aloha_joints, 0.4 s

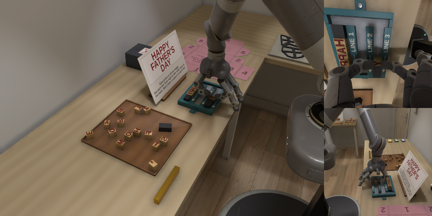R joints -23 41 -59 125 36 53 105, 427 -194 36, -5 0 -100, -99 15 5, 16, tips 0 -22 158, 30 105 171, 0 18 160, -30 105 171. Torso joints 694. Camera 294 713 697, 28 -73 -63, -93 -36 0
[-0.397, 0.719, -1.024, 2.188, 0.621, 0.928, 1.829, 0.11, 0.000, -0.022, 0.158, 0.030, 0.105, 0.171, 0.000, 0.018, 0.160, -0.030, 0.105, 0.171, 0.694]

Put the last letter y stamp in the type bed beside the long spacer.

[-0.400, 0.716, -1.028, 2.187, 0.615, 0.933, 1.831, 0.13, 0.000, -0.025, 0.158, 0.030, 0.106, 0.171, 0.000, 0.020, 0.160, -0.030, 0.106, 0.170, 0.693]
